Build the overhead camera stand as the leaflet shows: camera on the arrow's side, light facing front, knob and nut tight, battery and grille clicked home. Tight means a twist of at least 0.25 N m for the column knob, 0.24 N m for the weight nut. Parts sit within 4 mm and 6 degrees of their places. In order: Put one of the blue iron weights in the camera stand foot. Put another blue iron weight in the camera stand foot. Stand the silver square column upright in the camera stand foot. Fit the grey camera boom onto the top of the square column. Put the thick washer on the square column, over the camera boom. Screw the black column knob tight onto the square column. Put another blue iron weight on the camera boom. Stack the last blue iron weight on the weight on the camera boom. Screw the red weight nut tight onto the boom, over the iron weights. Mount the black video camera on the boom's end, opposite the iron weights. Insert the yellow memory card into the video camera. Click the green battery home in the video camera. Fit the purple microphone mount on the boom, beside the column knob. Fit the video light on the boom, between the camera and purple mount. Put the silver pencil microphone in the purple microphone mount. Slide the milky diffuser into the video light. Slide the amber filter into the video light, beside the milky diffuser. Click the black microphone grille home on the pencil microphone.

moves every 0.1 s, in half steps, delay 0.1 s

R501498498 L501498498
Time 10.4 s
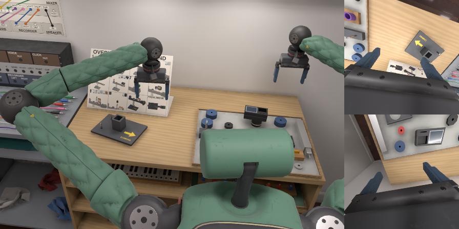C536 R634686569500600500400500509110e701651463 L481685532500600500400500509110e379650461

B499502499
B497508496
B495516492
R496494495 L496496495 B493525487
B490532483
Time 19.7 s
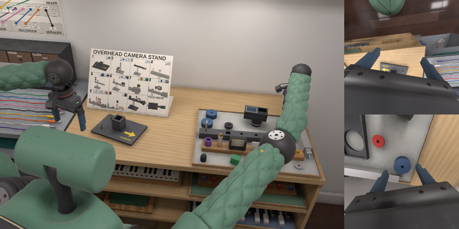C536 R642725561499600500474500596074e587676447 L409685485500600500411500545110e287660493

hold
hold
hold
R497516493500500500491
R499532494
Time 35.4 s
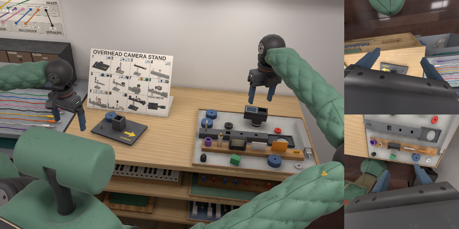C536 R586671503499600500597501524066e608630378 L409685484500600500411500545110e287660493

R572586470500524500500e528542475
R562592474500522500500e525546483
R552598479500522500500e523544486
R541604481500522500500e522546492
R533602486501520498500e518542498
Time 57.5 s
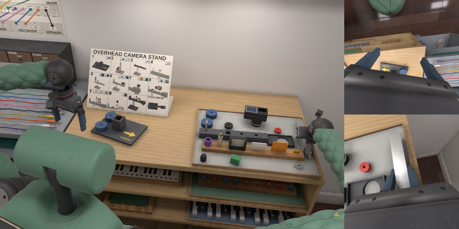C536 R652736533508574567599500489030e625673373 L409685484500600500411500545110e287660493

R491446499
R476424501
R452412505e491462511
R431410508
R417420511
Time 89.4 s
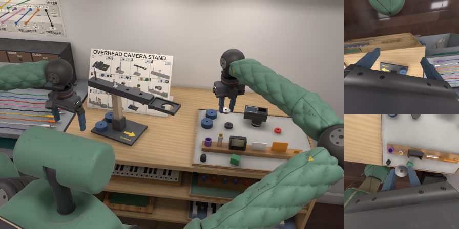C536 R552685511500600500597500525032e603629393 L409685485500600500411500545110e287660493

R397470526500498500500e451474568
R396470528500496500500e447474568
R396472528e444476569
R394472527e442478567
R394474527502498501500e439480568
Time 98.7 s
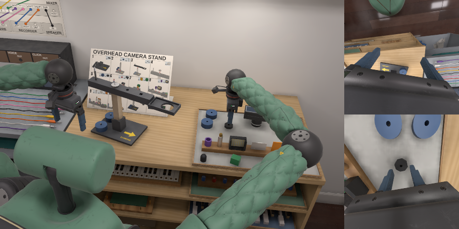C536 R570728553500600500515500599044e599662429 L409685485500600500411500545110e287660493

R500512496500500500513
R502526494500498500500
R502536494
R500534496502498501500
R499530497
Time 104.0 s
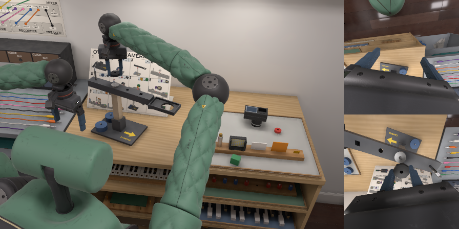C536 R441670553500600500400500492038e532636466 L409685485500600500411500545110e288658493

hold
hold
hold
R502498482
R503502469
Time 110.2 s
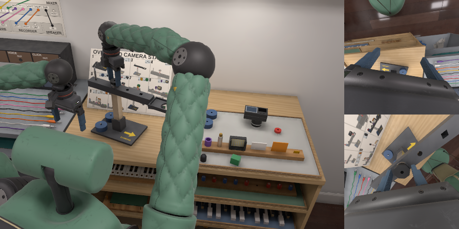C536 R441676546500600500568500427051e516600444 L409685484500600500411500545110e288659493

R502498497500392500500
R502496497499390502500
R500498496499392502500e526556538
R499498497502392501500
R499498497502390501500
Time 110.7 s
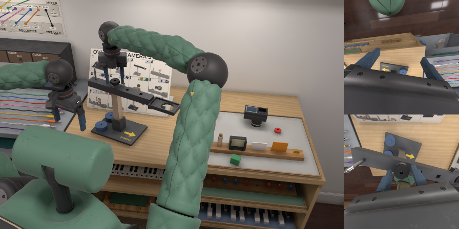C536 R442676546500600499599500515051e526612452 L409685485500600500411500545110e288659493

R502496497500390500500
R502498497500390500500e513554535
R499498497500394500500
R500498496500392500500e501536524
R500498496499398502500
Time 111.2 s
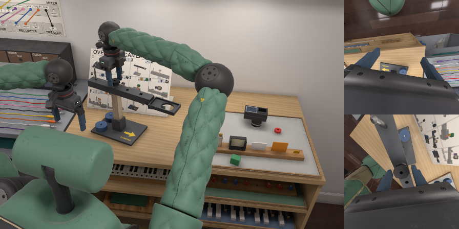C536 R442676547500600500542500591051e533623458 L409685485500600500411500545110e288659493

R500496496499398502500e502538523
R501498498500396500500
R501496498502394501500
R502498497500390500500
R502498497500392500500e498544525
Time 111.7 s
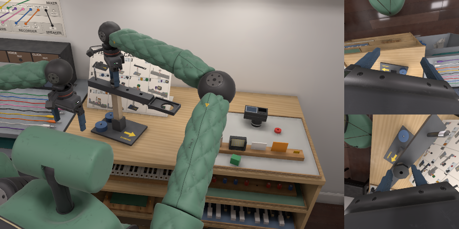C536 R442676547500600500452500587051e536631462 L409685485500600500411500545110e288659493

R500498496500390500500
R500496496500390500500
R499496497500392500500
R501498498500392500500e491538521
R502498497500392500500
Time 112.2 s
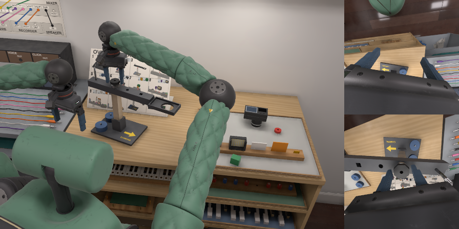C536 R442676547500600500400500508051e538641467 L409685485500600500411500545110e288659493

R500496496500416500500
R499496497500460500500
hold
R500496496500500500500
R500496496500500500460
R500498496500500500460
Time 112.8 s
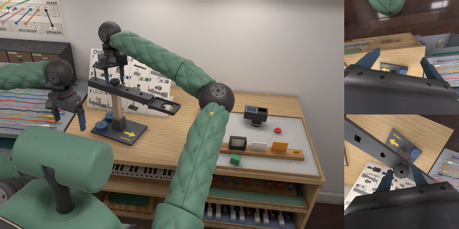C536 R442676547500600499408500462051e538646468 L409685485500600500411500545110e288659493

R502498497500500500460
R502498497500500500460
hold
R502498497500528500500
R502498497500570500500
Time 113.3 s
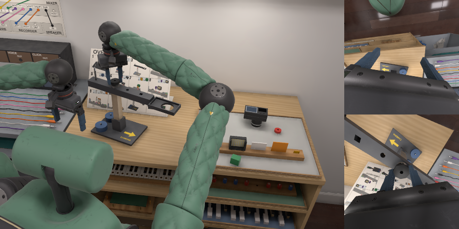C536 R442676546500600499408500462038e538646468 L409685485500600500411500545110e288659493

R500498496500598500500e487476494
R499498497500608500500
R501498498501612498500
R501498498501612498500
R502498497501610498500e485468490
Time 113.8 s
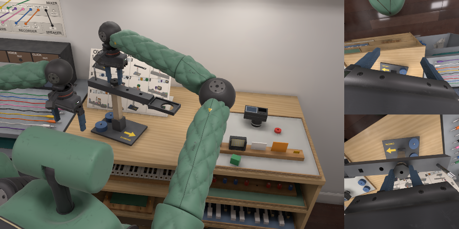C536 R442676546500600499409500541038e537639466 L409685484500600500411500545110e288659493

R502498497501608498500
R502498497501610498500
R502498497501610498500e476466489
R502498497499608497500
R502498497499608497500
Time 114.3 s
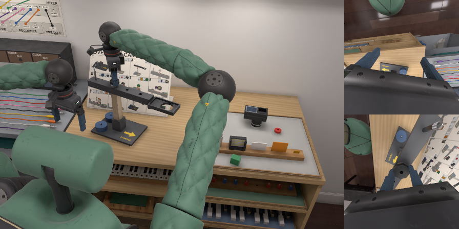C536 R441676546499600500484500599038e536629461 L409685485500600500411500545110e288659493

R502498497499610497500e470466488
R502496497499610497500
R502496497499610497500
R502498497498610499500e461464487
R502498497498610499500
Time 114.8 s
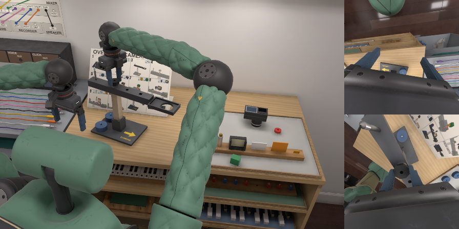C536 R441676547499600500573501569038e531618455 L409685485500600500411500545110e288659493

R502498497498610499500
R502498497498608499500
R502498497498612499500e449466486
R500498496498610499500
R500498496498610499500
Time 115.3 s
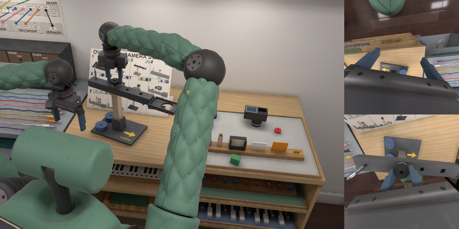C536 R442676547499600500597501478038e523607448 L409685485500600500411500545110e288659493

R502498497498610499500e439470487
R502498497498610499500
R500498496498610499500
R502498497498610499500
R502498497498610499500e428478487
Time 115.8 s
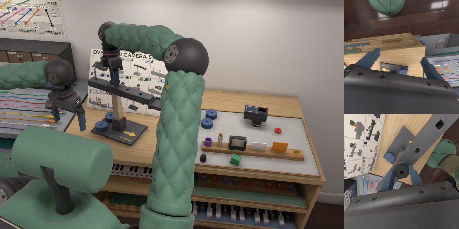C536 R442676547500600500535500406038e509596441 L409685485500600500411500545110e288659493

R502498497498608499500
R500498496498606499500
R500498496498602499500e452500500
R502498497500582500500
R502496497500546500500
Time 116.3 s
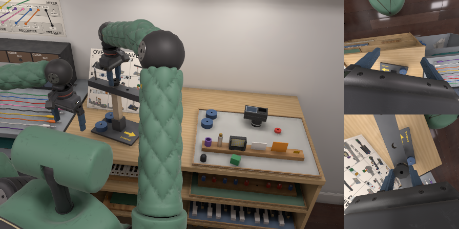C536 R441676547500600500443500418038e494589434 L409685484500600500411500545110e288658493

hold
hold
R502496497500500500513
hold
hold
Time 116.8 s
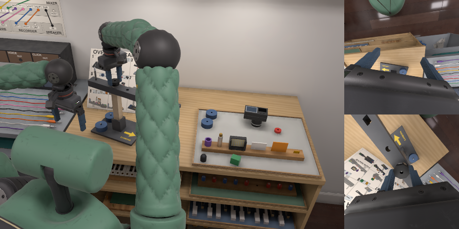C536 R442676547500600500428500431038e492588433 L409685485500600500411500545110e288658493

hold
R500498496500494500500
R500498496500460500500e543532537
R500498496500420500500e584550554
R506498499499396502500
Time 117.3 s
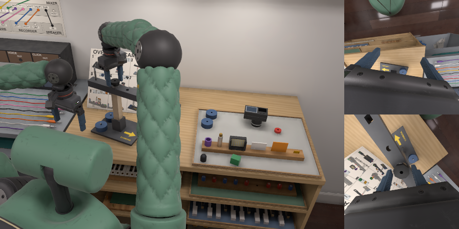C536 R441676546500600500435500424051e495589435 L408685484500600500411500545110e288658493

R503498499499392502500
R499496497500390500500
R496496495502392501500
R499496494502392501500
R503498495500392500500e538550541
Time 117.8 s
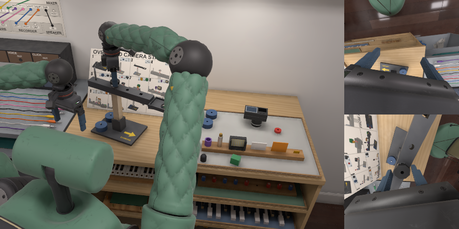C536 R441676547500600499526499403051e515600444 L409685485500600500411500545110e288659493

R504498498500390500500
R501498498500390500500
R501498498499390502500
R499498497499390502500e524556537
R500498496502392501500
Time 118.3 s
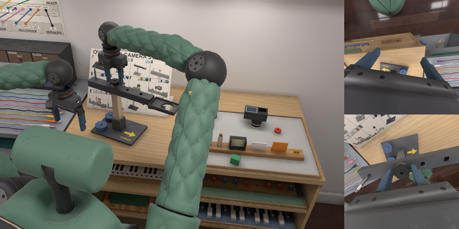C536 R442676547500600499595500468051e526611452 L409685485500600500411500545110e288659493

R499496494502390501500
R500496496500392500500
R502498497500392500500e510554533
R501498498500394500500e504540524
R499498497499398502500e499530521
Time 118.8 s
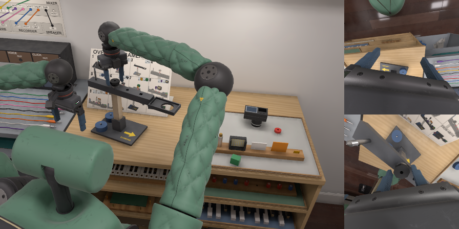C536 R442676547500600500579500561051e533623458 L409685485500600500411500545110e288659493

R500496496499396502500
R500498496500394500500
R502498497502392501500
R502498497500392500500e500546526
R502496497500390500500
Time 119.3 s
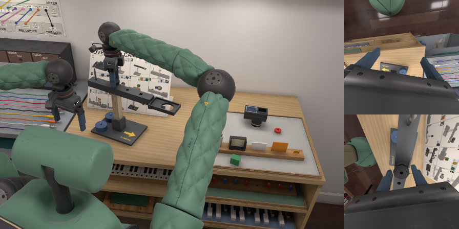C536 R442676546500600500498500600051e536631462 L409685485500600500411500545110e288659493

R499496497500390500500
R499498497500392500500
R499498497500392500500e494540520
R500498496500392500500
R500496496500392500500
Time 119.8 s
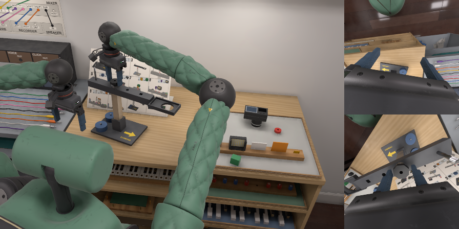C536 R442677547500600500416500554051e538640466 L409685485500600500411500545110e288659493

R502498497499422502500
R501496498500464500500
R502498497500492500500
hold
R500496496500502500460
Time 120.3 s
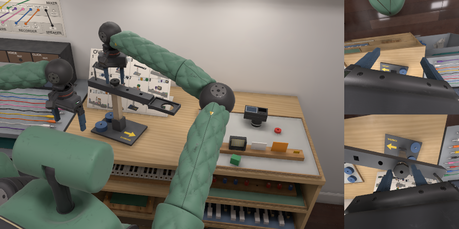C536 R442676547500600500400500501051e538645468 L409685485500600500411500545110e288659493

R499496497500502500460
R499496497500500500460
R502498497500500500490
R502498497500502500490
R500498496500530500490
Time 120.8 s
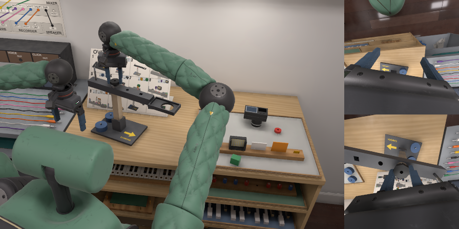C536 R442676547500600499400500502038e538645468 L409685485500600500411500545110e288659493

R500498496500572500500e488482497
R500498496500600500500
R502498497500608500500
R501498498500606500500
R501498498500606500500e483472494
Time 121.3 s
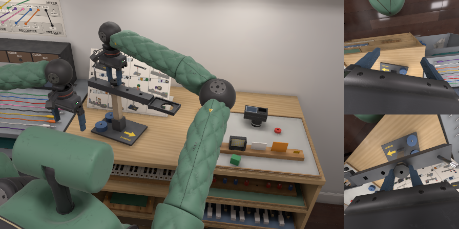C536 R442676546500600500420500560038e538640466 L409685484500600500411500545110e288659493

R502498497501608498500
R502498497501612498500
R502498497501608498500
R502498497499610497500e475468491
R502498497499610497500
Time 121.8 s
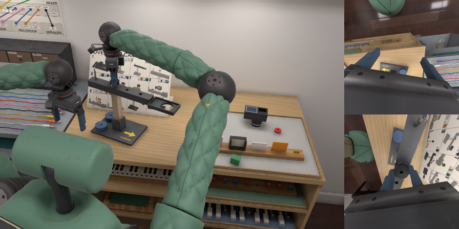C536 R442676546499600500504500600038e536631462 L409685484500600500411500545110e288659493

R502498497499610497500e470462488
R502498497499606497500
R502498497499608497500
R502498497498610499500e463466488
R502498497498608499500
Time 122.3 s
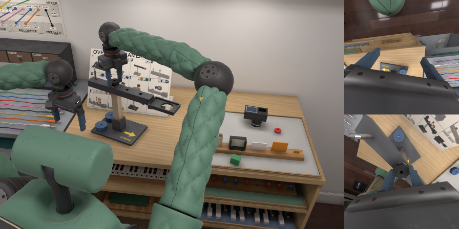C536 R441676546499600500585501553038e532620456 L409685484500600500411500545110e288659493

R500498496499606497500
R500498496499608497500
R502498497498608499500e451466487
R502498497498610499500
R502498497498608499500
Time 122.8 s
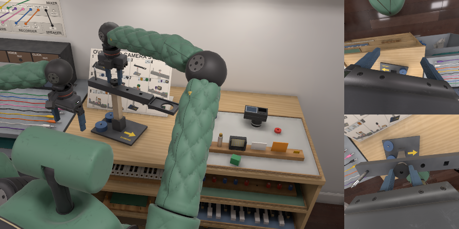C536 R442677547499600500591501459038e524608450 L409685485500600500411500545110e288659493

R502498497498608499500
R502498497498608499500e439470487
R502498497498610499500
R500498496498606499500
R502498497498606499500
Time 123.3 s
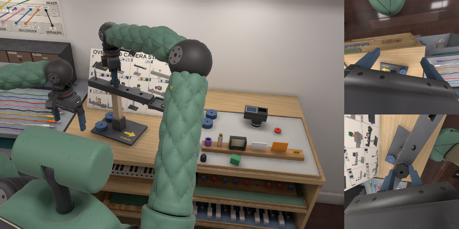C536 R442677547499600500517500401038e512597442 L409685485500600500411500545110e288659493

R502498497498610499500
R502498497498608499500e422484488
R500498496498576499500
R500498496498536499500
hold
